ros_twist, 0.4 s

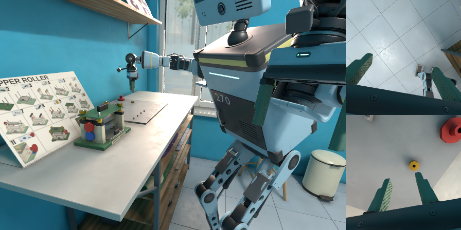R 353 -730 119, 1 0 -100, 1 -100 0, 44. L 350 394 267, 19 8 -98, 1 -100 -8, 110. Base. Camera 633 557 370, -40 -86 -32, -91 41 4

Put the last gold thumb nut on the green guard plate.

right_twist: {linear: {x: -0.019, y: -0.058, z: -0.012}, angular: {x: -0.01, y: 0.01, z: 0.22}}
right_gripper: {position: 0.044}
left_twist: {linear: {x: 0.000, y: 0.000, z: 0.000}, angular: {x: 0.00, y: 0.00, z: 0.00}}
left_gripper: {position: 0.110}
cmd_vel: {linear: {x: 0.000, y: 0.000}, angular: {z: 0.000}}
